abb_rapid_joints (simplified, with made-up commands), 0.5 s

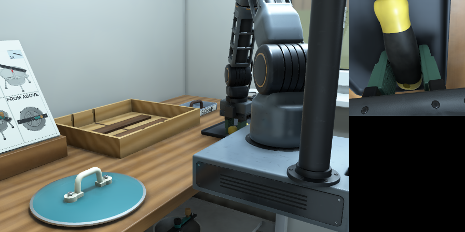R joints 47 32 128 0 19 48, 296 -254 17, 1 -1 -100, -100 8 -1, 33. Torso joints 519. Base. Camera -207 797 368, 56 -79 -25, -81 -58 -1
MoveAbsJ [47.1,32.0,128.3,-0.1,18.6,47.6], v10, fine, tool0;
g_MoveTo 33.3;
Set_torso [519.2];
Set_base [0.0,0.0,0.0];

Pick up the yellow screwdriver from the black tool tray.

MoveAbsJ [49.1,30.4,122.9,11.8,31.9,40.1], v100, fine, tool0;
g_MoveTo 28.5;
